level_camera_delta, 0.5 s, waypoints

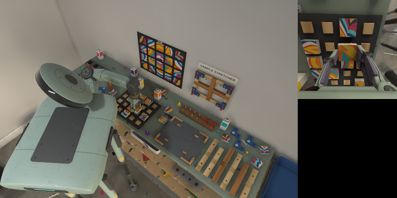R -136 1089 818, 0 100 0, -63 0 -78, 49. Base. Camera 1162, -3 77 64, 100 4 0

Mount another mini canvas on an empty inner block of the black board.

R499519499500500500493 B500500500
